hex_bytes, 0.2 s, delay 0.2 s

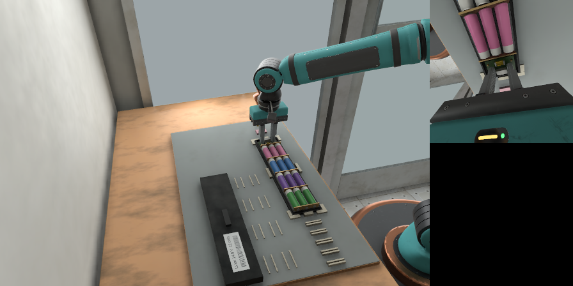R 138 616 869, 0 100 0, -98 0 -19, 26. Camera 648, -3 58 81, 100 6 0

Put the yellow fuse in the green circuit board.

7407F7781804801863C44
